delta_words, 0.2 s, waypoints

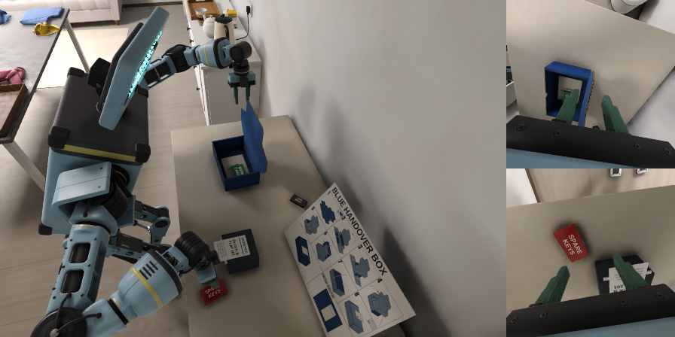R -107 903 355, 17 98 10, -35 -4 94, 77. L -29 750 1067, 2 98 -18, 95 3 30, 40. Base. Camera 997, 2 75 66, 100 -3 0

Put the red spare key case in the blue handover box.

R left 5 down 13 near 33 tipnear 1 ccw 6 tipright 1 L right 0 B500500500
